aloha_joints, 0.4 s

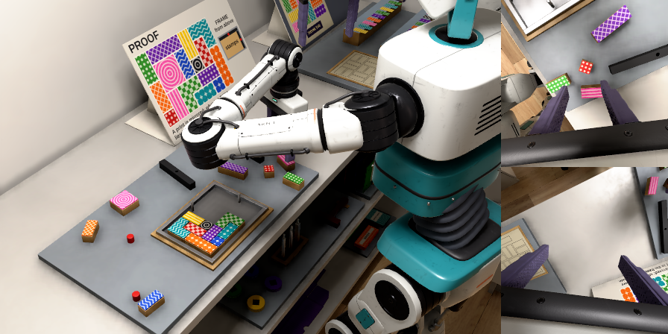R joints 104 20 -84 80 101 -103 76, 498 -82 263, 1 0 -100, 26 97 1, 128. L joints 69 47 -71 124 80 -101 -19, 363 177 91, -1 1 -100, 100 -5 -1, 59. Torso joints 371. Base. Camera -518 945 992, 61 -47 -63, -61 -79 0
[1.204, 0.815, -1.245, 2.162, 1.395, -1.759, -0.330, 0.46, 1.815, 0.354, -1.458, 1.391, 1.756, -1.792, 1.335, 1.00, 0.371, 0.000, 0.000, 0.000]

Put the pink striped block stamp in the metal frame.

[1.195, 0.712, -1.283, 2.092, 1.338, -1.741, -0.370, 0.46, 1.814, 0.354, -1.458, 1.392, 1.756, -1.791, 1.335, 1.00, 0.371, 0.000, 0.000, 0.000]
